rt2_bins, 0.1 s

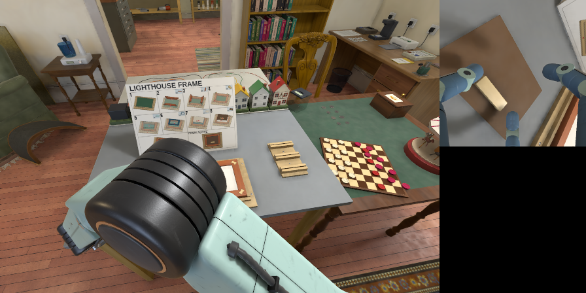R 423 443 52, 67 -6 -74, 28 -90 33, 80, tips 0 -48 147, 41 24 147, -42 24 147. Base. Camera 53 196 659, 69 -11 -72, -17 -99 0

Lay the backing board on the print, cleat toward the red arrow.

0 128 128 124 128 128 128 111 128 128 128 128 128 128 128 128 128 128 128 128
